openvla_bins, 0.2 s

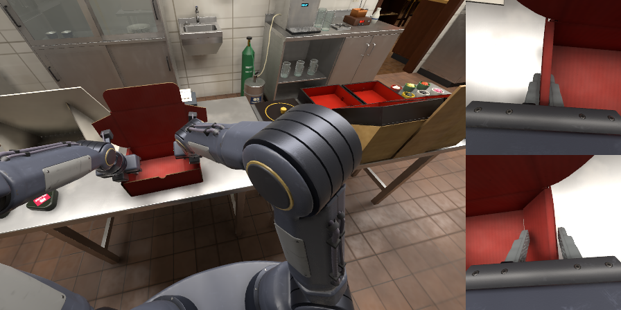R -144 1 670, -21 21 95, 97 -10 24, 46. L -352 60 654, -11 26 96, 97 -18 16, 9. Base. Camera 549, 0 -67 -74

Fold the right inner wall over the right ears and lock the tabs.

127 133 133 132 137 120 106 128 128 128 128 128 128 0 128 128 128
